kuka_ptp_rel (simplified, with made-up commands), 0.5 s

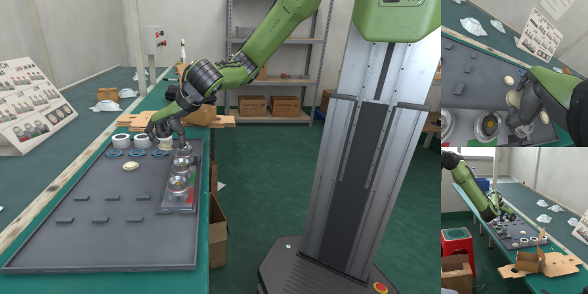R joints -10 40 112 -98 87, 371 -444 851, 0 -4 -100, 20 -98 4, 24, tips 16 19 107, 16 73 108, 6 43 66, -10 41 57. Torso joints 747. Base. Camera 820 23 1150, -76 -49 -43, -55 84 1

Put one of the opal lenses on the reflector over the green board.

PTP_REL {A1 -4.51, A2 -1.54, A3 5.15, A4 9.57, A5 -11.88}
GRIP(10.1)
SET_middle({middle_x 0.0, middle_y 1.0, middle_z -2.4})
SET_ring({ring_x -1.1, ring_y 1.6, ring_z -1.3})
